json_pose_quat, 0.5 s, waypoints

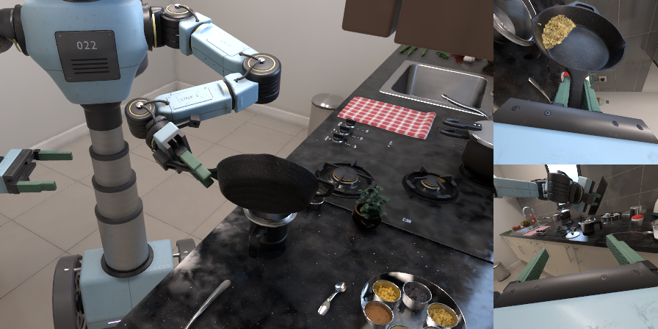R 354 -76 1020, 18 98 1, 98 -18 -1, 110. L 525 232 1074, 79 53 -29, 46 -21 86, 22. Camera 1191 133 1539, -81 22 -54, 24 97 4
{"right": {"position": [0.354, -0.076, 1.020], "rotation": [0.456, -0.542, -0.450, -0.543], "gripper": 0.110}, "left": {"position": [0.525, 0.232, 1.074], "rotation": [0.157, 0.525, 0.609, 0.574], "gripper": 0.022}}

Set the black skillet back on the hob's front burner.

{"right": {"position": [0.353, -0.076, 1.020]}, "left": {"position": [0.525, 0.231, 1.078], "rotation": [0.161, 0.515, 0.590, 0.601], "gripper": 0.000}}
